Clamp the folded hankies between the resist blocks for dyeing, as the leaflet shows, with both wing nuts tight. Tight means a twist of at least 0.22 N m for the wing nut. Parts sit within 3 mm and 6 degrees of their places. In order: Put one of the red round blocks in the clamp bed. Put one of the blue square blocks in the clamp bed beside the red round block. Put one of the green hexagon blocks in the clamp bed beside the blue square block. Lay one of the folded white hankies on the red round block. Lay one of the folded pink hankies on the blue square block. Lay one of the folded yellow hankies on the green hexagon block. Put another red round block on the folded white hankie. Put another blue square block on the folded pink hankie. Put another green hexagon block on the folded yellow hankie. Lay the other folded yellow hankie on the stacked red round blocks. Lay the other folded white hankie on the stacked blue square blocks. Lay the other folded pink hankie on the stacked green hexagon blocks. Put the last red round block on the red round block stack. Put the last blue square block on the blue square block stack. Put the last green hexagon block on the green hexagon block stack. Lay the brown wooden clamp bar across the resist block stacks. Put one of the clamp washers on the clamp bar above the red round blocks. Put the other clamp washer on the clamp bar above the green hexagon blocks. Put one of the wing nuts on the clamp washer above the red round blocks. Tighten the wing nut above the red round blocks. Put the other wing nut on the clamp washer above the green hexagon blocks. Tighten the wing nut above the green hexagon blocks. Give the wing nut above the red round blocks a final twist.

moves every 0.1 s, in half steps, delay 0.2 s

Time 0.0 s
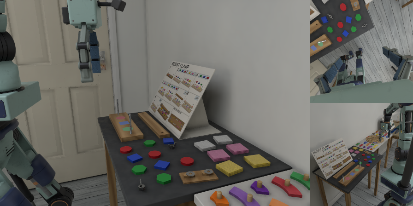C515 R462523399500600501511501401138e391417436

hold
B502498500
B506493500
B513486500
B519479500
B525474500
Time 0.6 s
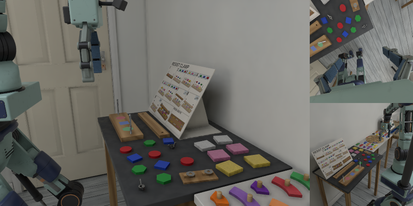C515 R464523397500600500511500401138e392417435

B528470500
B530468500
B531467500
B531467499
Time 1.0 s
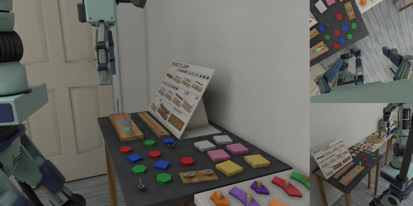C515 R476523387500600500511500401138e403417425

B529468499
B526472500
B521477500
B516483500
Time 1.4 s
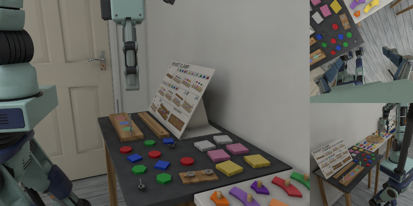C515 R491523374500600501511501401138e418417412

B510490500
hold
hold
hold
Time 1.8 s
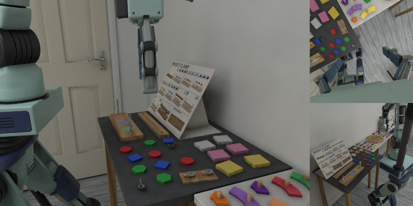C515 R498523368500600501511501401138e426417405

hold
hold
hold
R500488500
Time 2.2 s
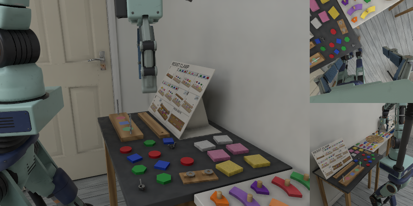C515 R497523368500600501511501401138e426417405

R498478504500498500460
R492486526500484500460
R485508551500468500460
R480534567500456500460
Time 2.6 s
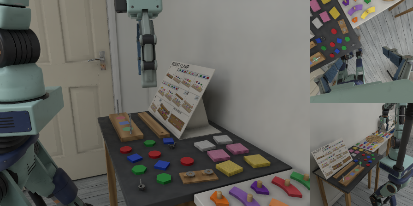C515 R497520369500600501513501401136e425417406

R476556578500450500460
R474566582500446500460
R476566582501446502465
R475566581501446502500
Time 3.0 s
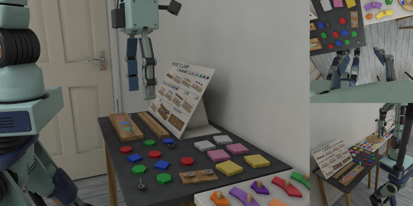C515 R492529384500600500545500411083e421415410

R475568581500446500500
R475566581500446500500
R475564581503446500500
R475566581503446500500
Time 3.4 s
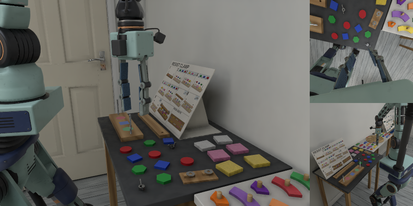C515 R486544402499600500577500436056e421415412

R475566581502446499500
R476566582500446500500
R476566582500446500500
R477566579502446499500
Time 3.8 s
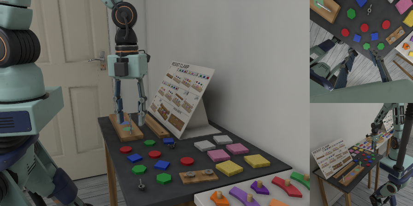C515 R481558419499600500596501473056e428417413

R474566579503446500500
R478564574503450500500
R483558560502458499500
R487544540502470499500
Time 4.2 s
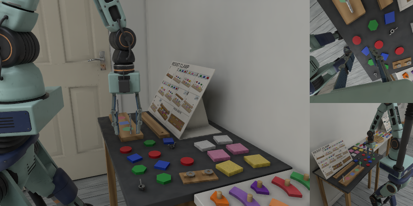C515 R475573436499600500599501513056e442422418

R493530520502480499500
R499514506
R500504500500498500500
hold
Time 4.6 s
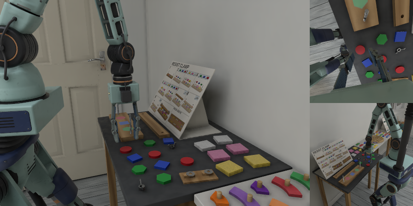C515 R473582444499600500594501533056e451428426

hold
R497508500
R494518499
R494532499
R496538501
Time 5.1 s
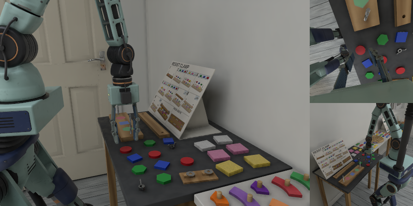C515 R472583444499600500594501533056e452428427

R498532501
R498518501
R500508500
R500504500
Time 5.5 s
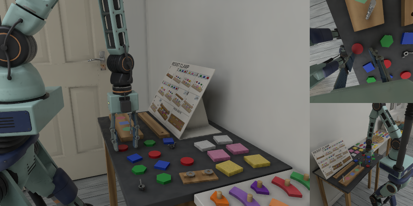C515 R472590444499600500594501533056e458433432

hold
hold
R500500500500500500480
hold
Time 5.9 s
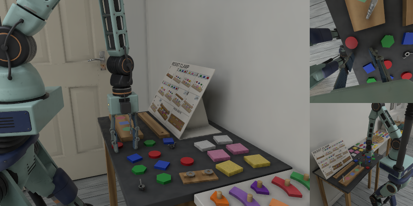C515 R472591444499600500594501533056e459434434

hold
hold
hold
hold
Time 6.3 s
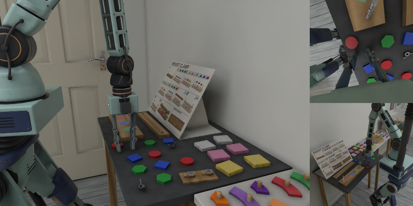C515 R472591444499600500594501533036e459434434

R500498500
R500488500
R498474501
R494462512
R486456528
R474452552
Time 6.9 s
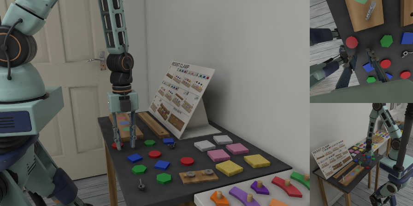C515 R472588444499600500594501533036e456432432

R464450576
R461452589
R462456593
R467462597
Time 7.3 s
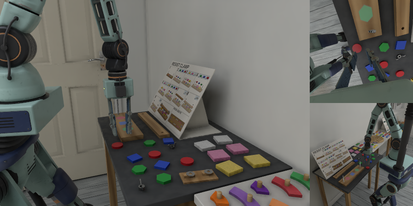C515 R466577454500600500594500533036e445425432

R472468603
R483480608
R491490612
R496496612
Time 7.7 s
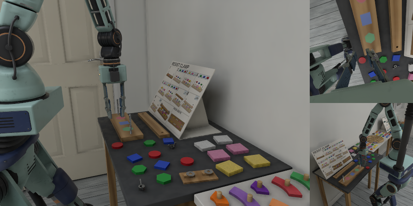C515 R459569475500600499594500533036e437422438

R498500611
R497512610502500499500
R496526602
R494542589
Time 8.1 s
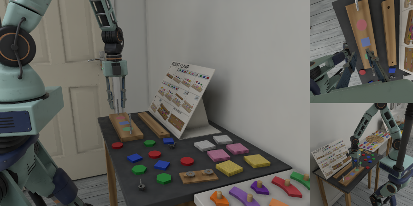C515 R457567500499600499594501533036e440427450

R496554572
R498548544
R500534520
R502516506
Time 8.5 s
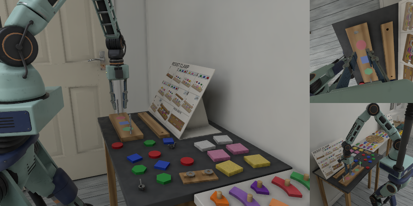C515 R456576519499600499594501533036e444438465

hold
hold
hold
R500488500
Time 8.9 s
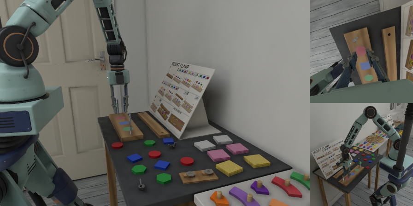C515 R456580522500600499594501533036e445441469

R501476494500500500520
R502462476
R504458452497500500500
R506460428494500499500
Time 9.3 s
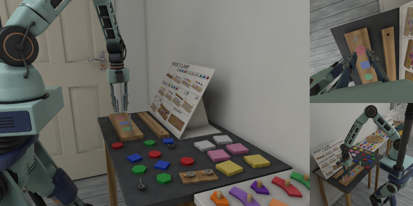C515 R456578521500600500594500533039e444439467

R506470411494500499500
R509476401493500498500
R509478398493500498500
R506478398492500499500
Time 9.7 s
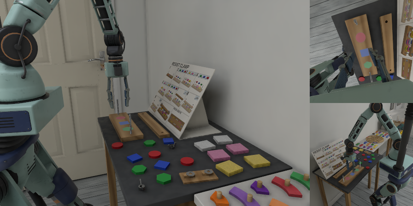C515 R457570507501600498594500533056e441431456

R508478400492502499500
R509478398492500499500
R508480400492500499500
R509488398
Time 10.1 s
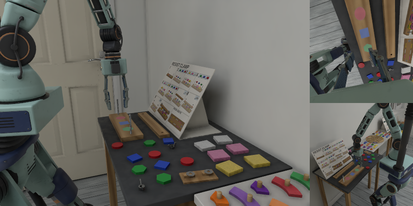C515 R459565485503600493594500533056e435423444

R508500404493500498500
R507532415492500499500
R505562436492500499500
R504578462492500499500
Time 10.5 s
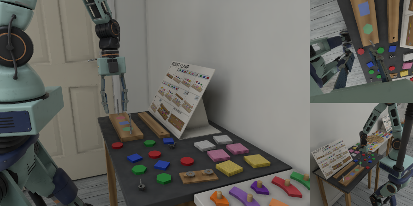C515 R461562463504599489594500533056e429418434

R502576483
R499556496496500498500
R500534500
hold
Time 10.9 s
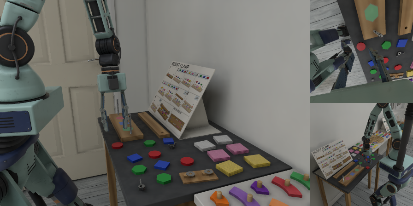C515 R462577454504599485594501533056e440425442

R501504502
hold
hold
hold
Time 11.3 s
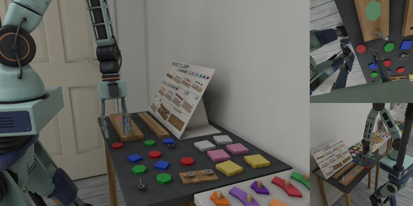C515 R462582454505599484594501533056e443428447

hold
R500508500
R500520500
R500532500
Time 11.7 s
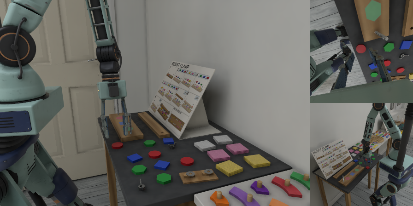C515 R462582454505599484594501533056e443428448

R500538500
R500530500
R500516500
R500508500
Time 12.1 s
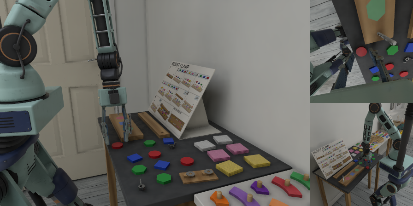C515 R462589453505599483594501533056e446432454

hold
R500502500
R500502500500500500480
hold
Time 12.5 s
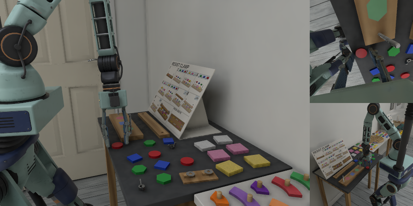C515 R462590453505599484594501533056e446435457

hold
hold
hold
hold
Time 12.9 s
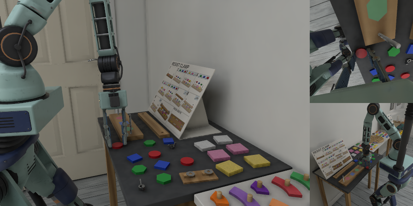C515 R462591453505599484594501533041e447435458

R500498500500500500493
R500488500500500500504
R500474500
R500450500
R499428506500500500500
R497412520
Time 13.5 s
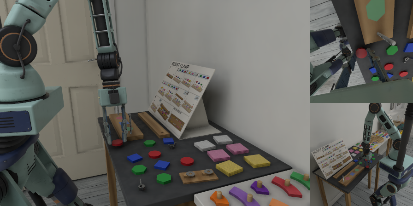C515 R462587454505599484594501533041e445432454

R495412536
R493432565
R493462588
R491490602
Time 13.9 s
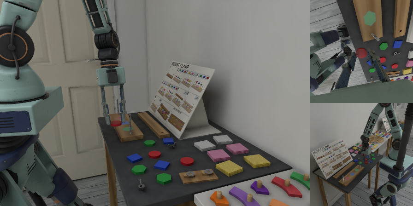C515 R462568459506599484594500533041e435422439

R492508606500500500500e517524560
R490516607
R489518606
R490518604
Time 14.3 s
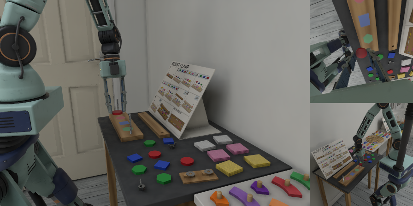C515 R459567481505598483594501533041e435424446

R490518604
R490520604
R491522602
R491530589
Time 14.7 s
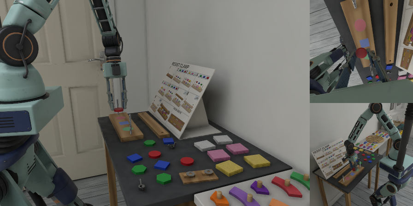C515 R457571504505598482594501533041e439432460

R494536572
R497536542
R499528516
R500514503
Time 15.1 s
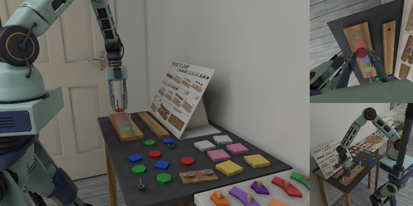C515 R455578521505598482594501533041e441443473

R500504500502500499500
hold
hold
R502508499
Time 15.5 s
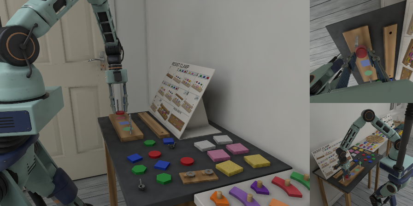C515 R455581522506598483594500533041e442446476

R500518497
R502526499500502500500
R500524500
R500516500
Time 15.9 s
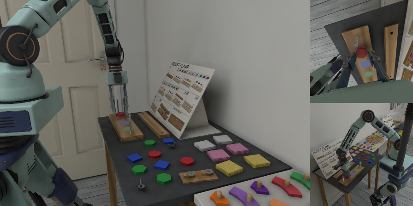C515 R455583522506598483594500533041e442446477

R499506498500500500515
R499502498500500500510
hold
hold
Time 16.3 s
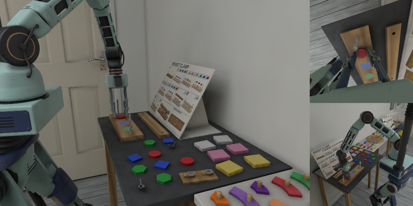C515 R455586522506598483595500532045e443449478

R500498500
R500486500
R503474498
R522466476503502500500
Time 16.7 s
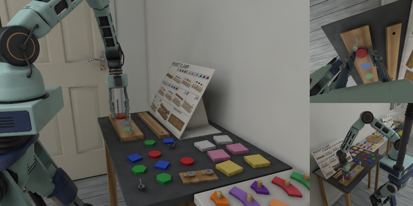C515 R455586522506598483595500532051e442449478

R543468451504506502500
R562480429506508501500
R569492419506508501500
R573498414507508502500
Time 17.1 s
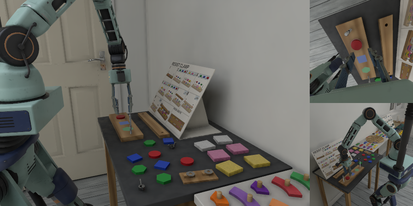C515 R461579515505599486596500530051e444443472

R574500415507508502500
R574500415506510501500
R576500414506510501500
R574500415506508501500
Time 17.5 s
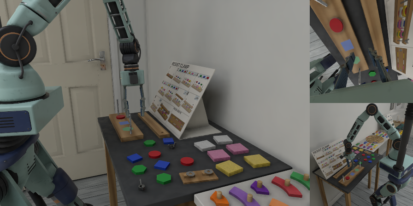C515 R478579497503600491597499524051e451438458

R574500412506508501500
R574500415506508501500
R574502415506510501500
R570506420504508502500
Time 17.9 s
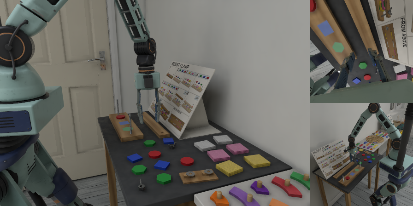C515 R494579478501600495599499517051e458437444

R561508427504508502500
R541512452
R522514476502502499500
R507512492
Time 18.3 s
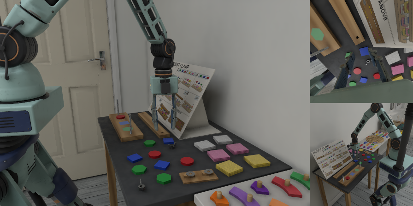C515 R508580462499600499599501511051e466440431

R502504499500502500500
R500500500
hold
R500502500
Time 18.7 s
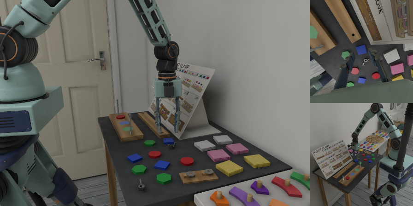C515 R510582460499600500599501510051e468441428

R498508501
R500518503500498500500
R501532502
R503540500
R501532502
